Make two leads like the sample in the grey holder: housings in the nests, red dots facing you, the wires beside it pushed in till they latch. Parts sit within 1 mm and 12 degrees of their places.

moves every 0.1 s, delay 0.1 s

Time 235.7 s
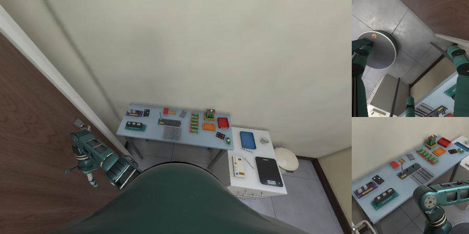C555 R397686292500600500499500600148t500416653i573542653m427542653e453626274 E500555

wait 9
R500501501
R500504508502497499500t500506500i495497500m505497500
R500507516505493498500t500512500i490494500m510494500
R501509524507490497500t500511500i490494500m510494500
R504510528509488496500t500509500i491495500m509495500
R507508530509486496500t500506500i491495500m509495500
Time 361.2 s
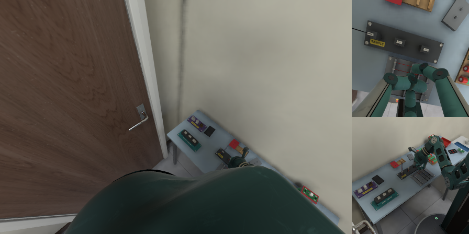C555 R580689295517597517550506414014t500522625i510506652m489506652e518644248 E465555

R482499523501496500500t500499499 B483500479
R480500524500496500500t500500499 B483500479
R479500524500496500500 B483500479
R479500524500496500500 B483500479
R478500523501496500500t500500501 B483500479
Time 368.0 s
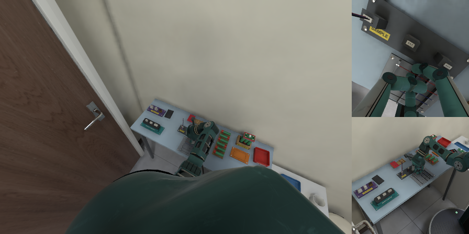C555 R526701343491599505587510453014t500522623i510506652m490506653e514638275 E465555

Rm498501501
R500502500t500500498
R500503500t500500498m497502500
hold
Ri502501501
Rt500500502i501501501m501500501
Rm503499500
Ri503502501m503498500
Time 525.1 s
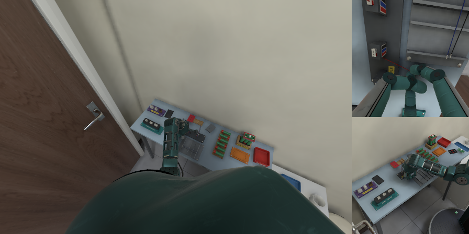C555 R511701350503600502423504437009t500522621i507504652m492504653e494642271 E465555

R497495498
R497495497t500499500i501501500m500500499
R497496497m500500499
R496497496m500500499
R497498497499500500500t500500499m501500500
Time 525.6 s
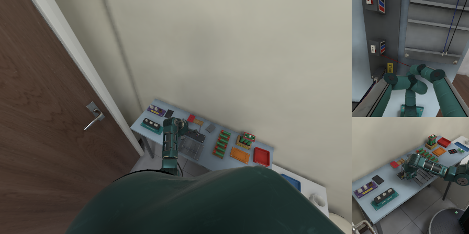C555 R509698349503600503423504437009t500521620i507504652m492505652e494643270 E465555

hold
Rt500501498
R500500500
Rt500501500
Rt500500499
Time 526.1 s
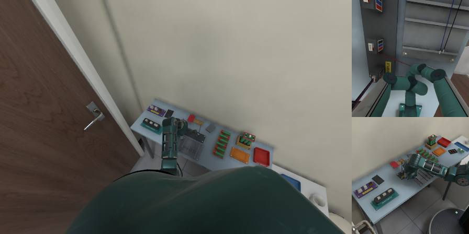C555 R509698348503600502423503437010t500522619i508504652m492504653e494643270 E465555

Rt500499500
hold
Rt500499500
Rt500500499
hold
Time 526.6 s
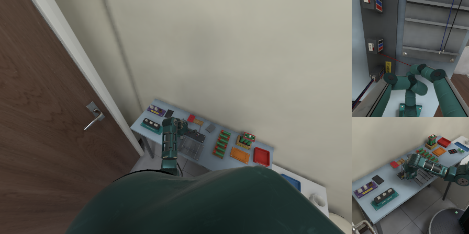C555 R509698348503600502423503437010t500521618i508504652m492504653e494643270 E465555

Rt500501499
hold
hold
Rt500500501
hold
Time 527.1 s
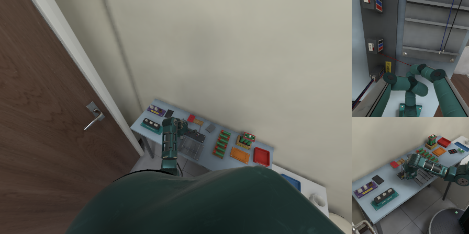C555 R509698348503600502423503437010t500522617i508504652m492504653e494643270 E465555

Rt500499500
Rt500499500
hold
Rt500500499
hold
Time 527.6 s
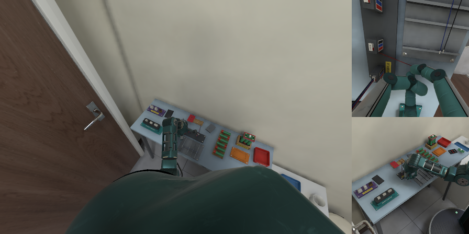C555 R509698348503600502423503437009t500521618i508504652m492504653e494643270 E465555

Rt500501499
hold
Rt500500501
hold
Rt500500502
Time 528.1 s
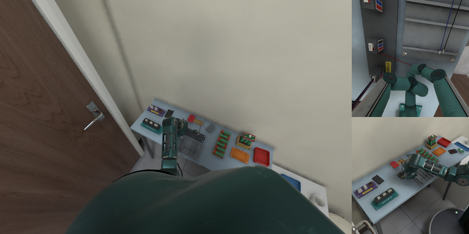C555 R509698348503600502423503437010t500522617i508504652m492504653e494643270 E465555

Rt500500501
Rt500500499
Rt500499500
Rt500499500
Rt500500499
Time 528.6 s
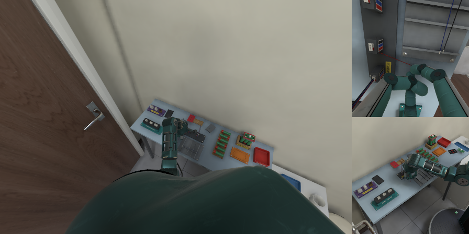C555 R509698348503600502423503437010t500522618i508504652m492504653e494643270 E465555

hold
hold
hold
Rt500500501
hold
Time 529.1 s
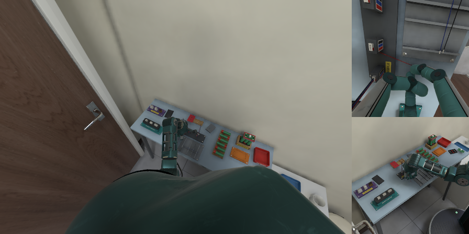C555 R509698348503600502423503437010t500522617i508504652m492504653e494643270 E465555

Rt500501502
Rt500501501
Rt500500499
Rt500499500
hold
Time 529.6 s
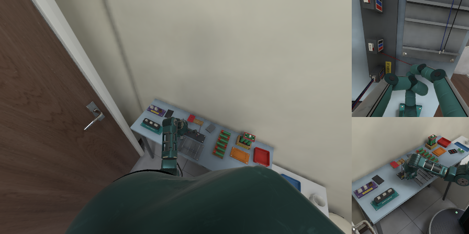C555 R509698348503600502423503437010t500522618i508504652m492504653e494643270 E465555

Rt500500499
Rt500500499
Rt500500499
hold
hold
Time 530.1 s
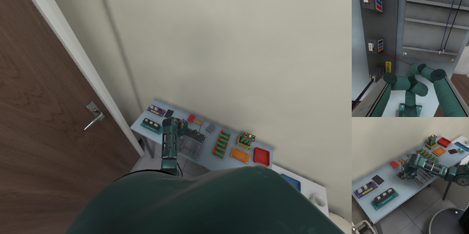C555 R509698348503600502423503437010t500522617i508504652m492504653e494643270 E465555

Rt500500501
Rt500500502
Rt500501501
Rt500500499
Rt500499500
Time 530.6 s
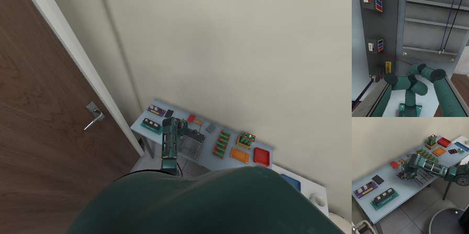C555 R509698348503600502423503437010t500522618i508504652m492504653e494643270 E465555

Rt500499500
Rt500500499
hold
hold
hold
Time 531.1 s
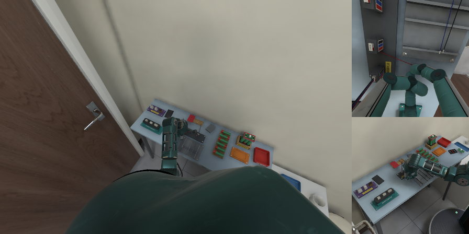C555 R509698348503600502423503437010t500522617i508504652m492504653e494643270 E465555

Rt500500501
hold
Rt500500502
Rt500500501
Rt500500499
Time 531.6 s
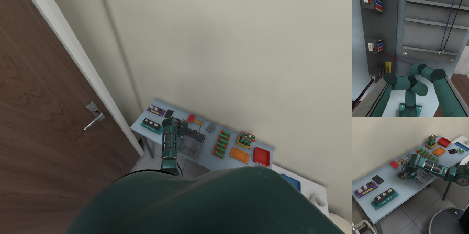C555 R509698348503600502423503437010t500522618i508504652m492504653e494643270 E465555

Rt500499500
Rt500499500
Rt500500499
hold
hold
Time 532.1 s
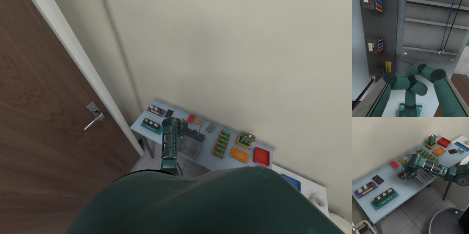C555 R509698348503600502423503437010t500522617i508504652m492504653e494643270 E465555

hold
Rt500500501
hold
Rt500501502
Rt500501501
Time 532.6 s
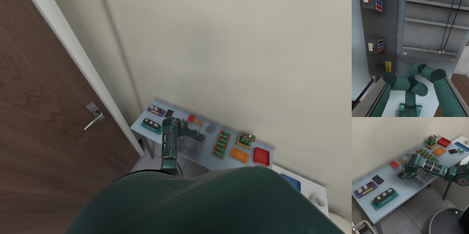C555 R509698348503600502423503437010t500522618i508504652m492504653e494643270 E465555

Rt500500499i502501500m498501500
Rt500499500
Ri502501500m498501500
Rt500500499i502501500m498501500
Rt500500499
Rt500500499
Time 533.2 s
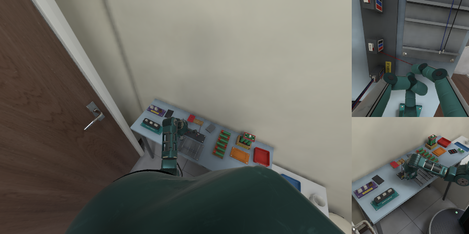C555 R509698348503600502423503437014t500522617i510506652m490506653e494643270 E465555

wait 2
Rt500500501
Rt500501502
Rt500501503
Rt500500503
Rt500500503
Rt500499503
R501500501t500500502
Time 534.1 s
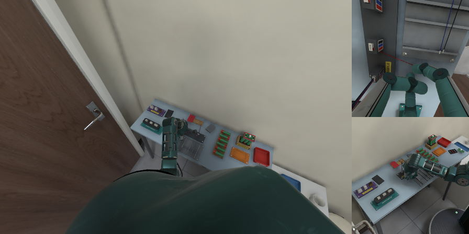C555 R509698348503600502423503437015t500522622i510506652m489506653e494643270 E465555

R503501502501499500500t500500499
R504502503501499499500t500500499
R504503503501499499500
R504502503
R505502502500498499500t500500501
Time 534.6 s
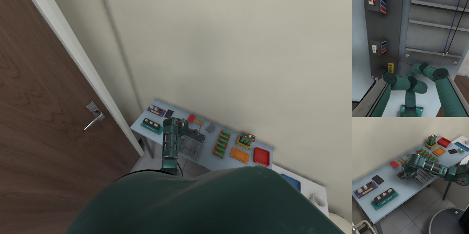C555 R510699349504600503423505436014t500522622i510506652m489506653e494643270 E465555

R503503502t500500502
R501504501
R500504500t500500499
R500504500t500500499
R500504500t500500499
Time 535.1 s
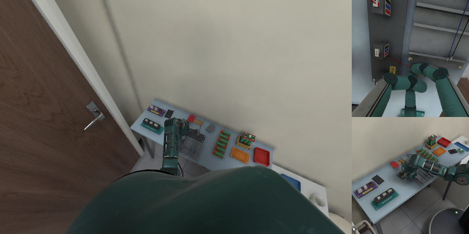C555 R511701350504600503425505435014t500522623i510506652m489506653e494643270 E465555

R500503500
R500502500t500500501
Rt500500502
Rt500500501
Rt500500499
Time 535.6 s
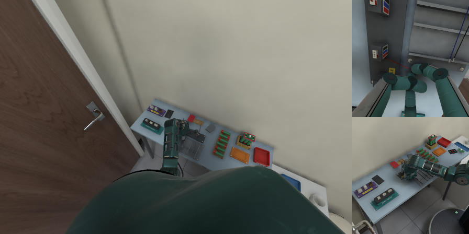C555 R511702350504600503425505434014t500522623i510506652m489506653e494642271 E465555

Rt500500499i501500501
Rt500500499
hold
R500500501501502500500t500500501
R499500502501504500500t500500502
R499500503500505500500t500500501
R498500504500506500500t500500499
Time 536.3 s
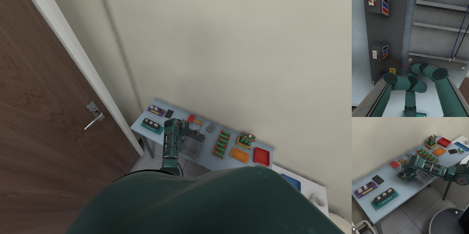C555 R511702350504600504422506437014t500522624i510506653m489506653e494642272 E465555

R498500504500506500500t500499500i501501500
R498500503500506500500t500500499i500500499
R499500503500506500500
R499500503500505500500t500501500
R499500503500504500500t500500501
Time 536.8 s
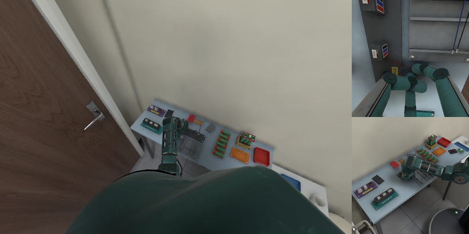C555 R511702352505600503416506447015t500522623i511506652m489506653e494640275 E465555

R499500502500503500500
R500499500500502500500t500499500
hold
R501497498500502500500t500500499
R501494498500504500500
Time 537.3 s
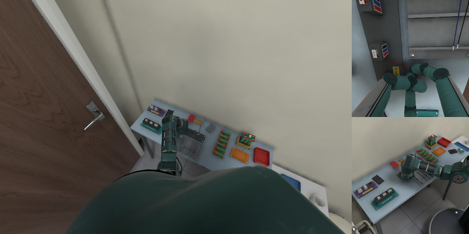C555 R510702353505600503413506450014t500522623i511506652m489506652e493640276 E465555

R501493498500507500500t500501500
R501492499500510500500t500500502
R500493499500509500500t500500501
Rt500499500
hold
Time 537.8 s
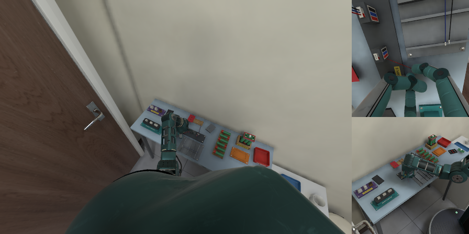C555 R511698352505600502407506462014t500522624i511506652m489506652e493639278 E465555

Rt500500499
hold
hold
R500500500500506500500t500484510i493496487m507496487
R499500499500511499500t500473512i499500488m502499484
R498500499500512499500t500470510i505503488m493504490
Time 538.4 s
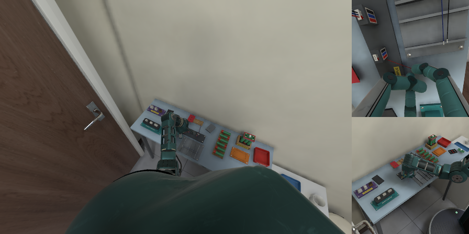C555 R511698352506600502405506468003t500514629i507504646m493504646e493639279 E465555

R498500499500512499500t500475507i507504493m493504493
R498500499500512499500
R498500499500512499500t500492502
R499500498500512499500
R499500498500511499500t500499500
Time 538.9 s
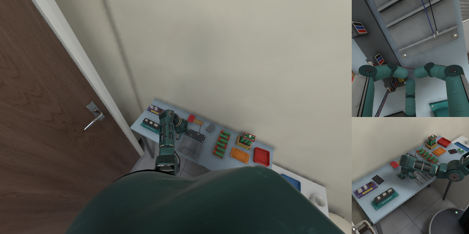C555 R510698351508600501401508490015t500485636i514508636m486508636e491636283 E465555

R499499500500507499500
hold
hold
hold
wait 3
R500503499500501502500
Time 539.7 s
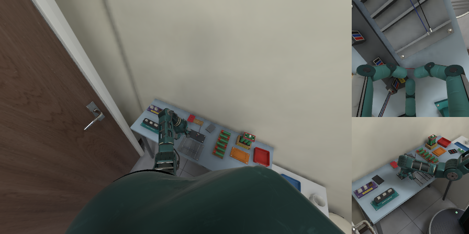C555 R510698351509600500400509499015t500484636i514508636m486508636e491636285 E465555

R500506499500502503500
R500508500500501503500
R500509501500501503500
R500508500500500503500
R500507500
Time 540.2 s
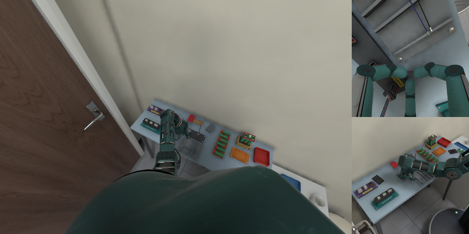C555 R509702351503600500400503500015t500484636i514508636m486508636e492635285 E465555

R500504500500500501500
hold
hold
R500502500
R500505500
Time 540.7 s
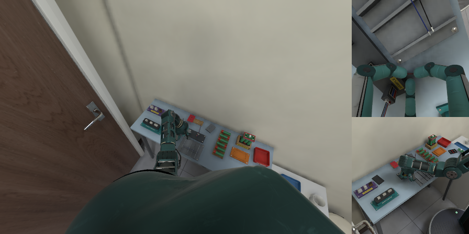C555 R509704351502600500400502500015t500484636i514508636m486508636e492635286 E465555

R500505500
R500504500
R500503500
R500502500
hold
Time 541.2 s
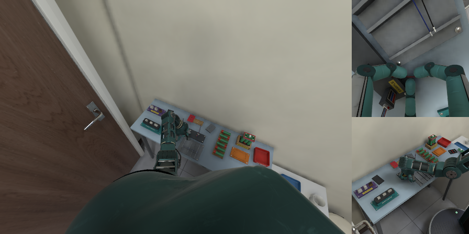C555 R509705351502600500400502500015t500484636i514508636m486508636e492635286 E465555

R500501499
hold
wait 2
Rt500505500i496498500m504498500
hold
Rt500505500i496498500m504498500
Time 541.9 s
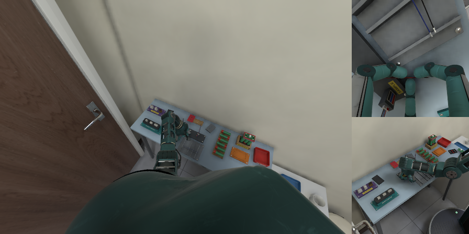C555 R509706350502600500400502500014t500485636i513508636m487508636e492635286 E465555

Rt500504500i496497500m504498500
Rt500504500i496497500m504498500
Rt500505500i496497500m504498500
Rt500504500i496497500m504497500
Rt500502499i497498498m503498498
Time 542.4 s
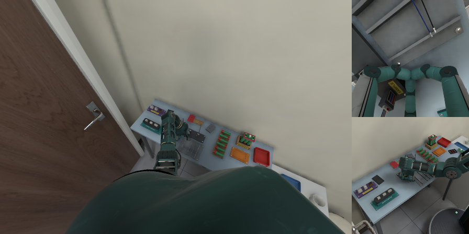C555 R509706350502600500400502500000t500492637i508504637m492504637e492635286 E465555

Rt500502498i496498497m504498497
Rt500504497i495497496m505497496
hold
hold
hold
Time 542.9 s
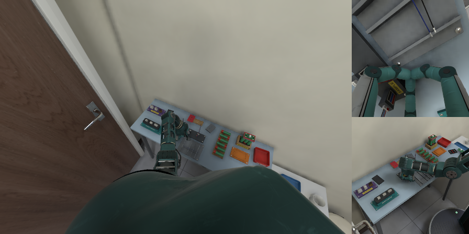C555 R509706350502600500400502500000t500493637i507504638m493504638e492635286 E465555

hold
hold
hold
hold
R500498500
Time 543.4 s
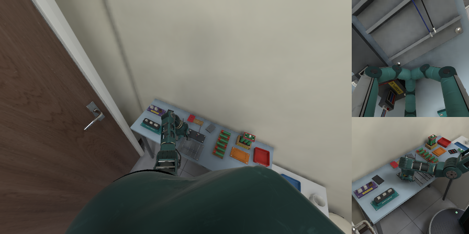C555 R509706350502600500400502500000t500493637i507504638m493504637e492635286 E465555

R500496500
R500494500
R500494500
R500494500
R500494500
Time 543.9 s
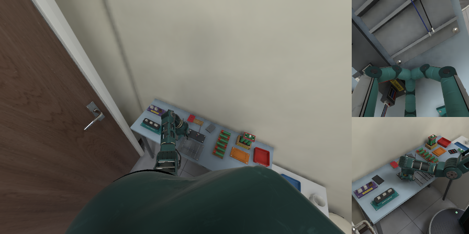C555 R509704350502600500400502500000t500493637i507504638m493504637e492635285 E465555

hold
hold
hold
R498496499
R497493498
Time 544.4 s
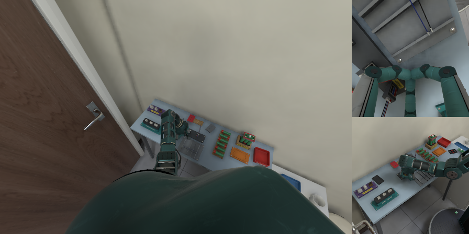C555 R509702350502600500400502500000t500493637i507504638m493504637e492635285 E465555

R495492495
R492492492
R490493490
R489494489
R490496489
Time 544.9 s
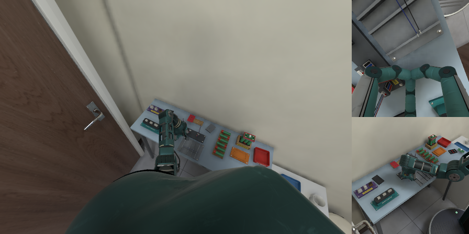C555 R506698347502600500400502500000t500493637i507504638m493504637e491637282 E465555

R492498492
R496500495
hold
hold
hold
hold
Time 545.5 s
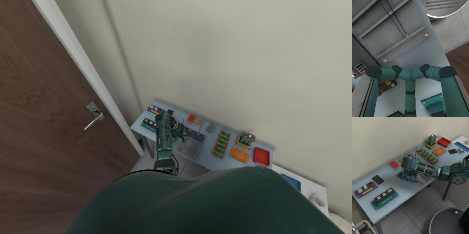C555 R503697344502600500400502500000t500493637i507504638m493504637e490639278 E465555

Re500496500
R500501500e500492500
Re500488501
Re500486501
Re500483501
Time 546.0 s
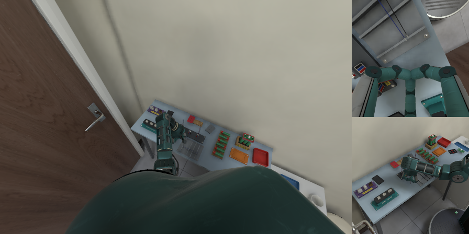C555 R503702344502600500400502500000t500493637i507504638m493504637e490639278 E465555

Re500480502
Re499478503
Re499478504
R500500500e499478505
Re499478505
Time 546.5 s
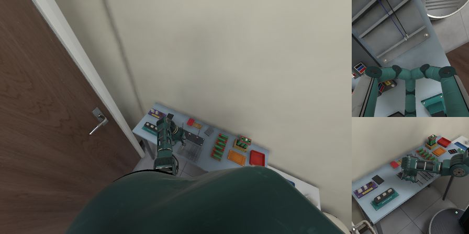C555 R503712344502600500400502500000t500493637i507504638m493504637e490638281 E465555

Re499480506
Re499483505
R500499500e499486504
Re499490503
hold
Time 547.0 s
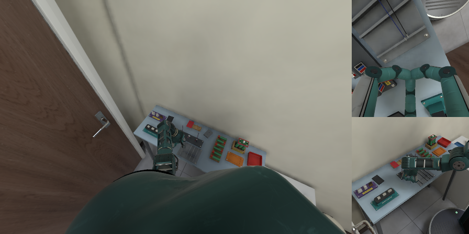C555 R503719344502600500400502500000t500493637i507504638m493504637e490636283 E465555

hold
R500500499500501500500
R501499499501504500500
R503499498501509500500
R504498498502514501500
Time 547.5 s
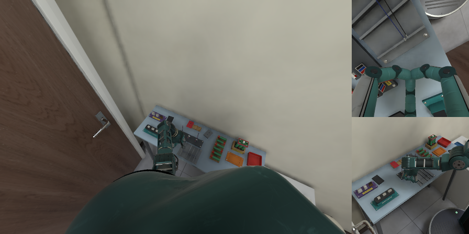C555 R503719343502600501400502505000t500493637i507504638m493504637e490636283 E465555

R505498497502517501500
R506499497502518501500
R506499497502518501500
R506498497502519501500
R505498497502519502500
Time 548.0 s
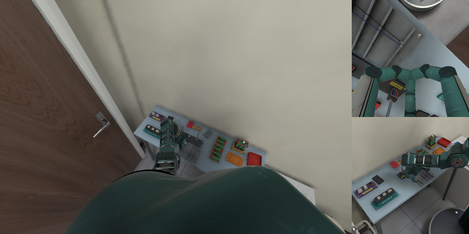C555 R506719342501600504408499540000t500493637i507504638m493504637e492635285 E465555

R505498497502519502500
R506498497502519502500
R506499497502519501500
R505499498501519501500
R505499498501518501500
